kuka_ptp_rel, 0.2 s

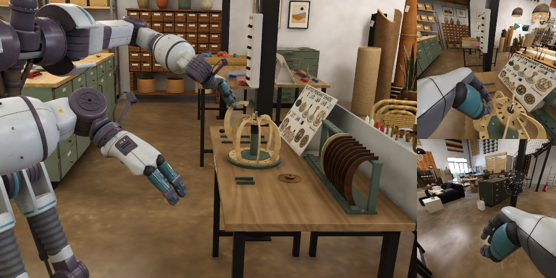R joints 67 56 -63 130 23 -77 114, 661 -153 1063, 36 44 -82, 83 -56 6, 14, tips 21 41 153, 34 75 155, 9 75 155. L joints 96 106 -98 128 31 -93 159, 414 729 1075, 50 33 -80, 48 -88 -7, 0, tips 21 -47 154, 30 -68 154, 6 -67 153. Torso joints 529. Base. Camera 1112 -870 1437, -43 85 -29, 89 46 2

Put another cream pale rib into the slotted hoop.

R: GRIP(13.3)
L: PTP_REL {A1 -1.83, A2 -1.22, A3 -2.28, A4 -1.67, A5 -1.71, A6 3.07, A7 3.00}
L: GRIP(0.0)
